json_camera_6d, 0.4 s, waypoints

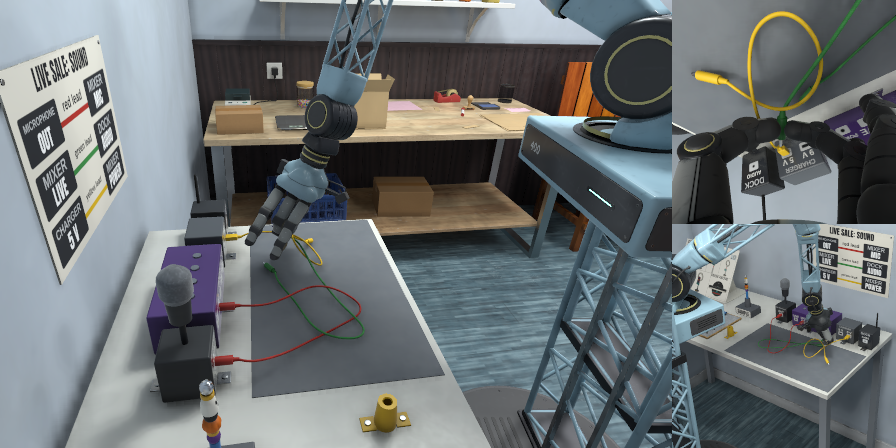R -120 17 1006, -40 84 37, -30 26 -92, 3, tips 0 -16 160, 30 95 177, 0 11 161, -30 97 176. Base. Camera 572, 3 -88 -48
{"arm": {"position": [-0.120, 0.017, 1.006], "rotation": [0.867, 0.475, -0.152, -0.302, 0.257, -0.918], "gripper": 0.003, "thumb": [0.000, -0.016, 0.160], "index": [0.030, 0.095, 0.177], "middle": [0.000, 0.011, 0.161], "ring": [-0.030, 0.097, 0.176]}, "base": [0.000, 0.000, 0.000]}

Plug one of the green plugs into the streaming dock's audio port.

{"arm": {"position": [-0.156, -0.026, 1.093], "rotation": [0.959, 0.285, 0.001, -0.006, 0.022, -1.000], "gripper": 0.000, "thumb": [0.000, 0.005, 0.145], "index": [0.030, 0.095, 0.177], "middle": [0.000, -0.020, 0.138], "ring": [-0.030, 0.097, 0.176]}, "base": [0.000, 0.000, 0.000]}
